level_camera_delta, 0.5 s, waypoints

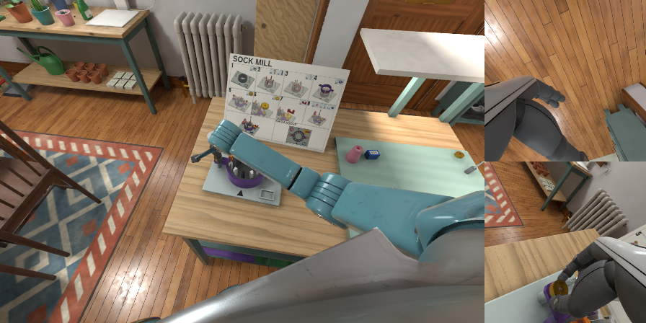R -86 572 438, -1 100 -1, -30 1 95, 12, tips 13 27 125, 17 64 126, 6 45 69. L -248 787 -493, 15 25 -96, 18 -96 -22, 96, tips 15 12 123, 21 -106 124, 4 -106 125. Base. Head -21 54. Camera 1427, 0 81 59, 100 0 0

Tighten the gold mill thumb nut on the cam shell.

R500500500500500500506t496497500i504503500m500500499 L500500500 B500500500
